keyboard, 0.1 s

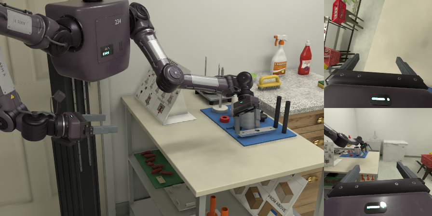R -163 486 1037, 90 14 40, 42 -11 -90, 110. L 351 687 1421, -3 75 -66, -49 57 66, 110. Base. Camera 821, 0 39 92, 100 0 0

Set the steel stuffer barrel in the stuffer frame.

L> d3 f1 w2 i4 e6 l4
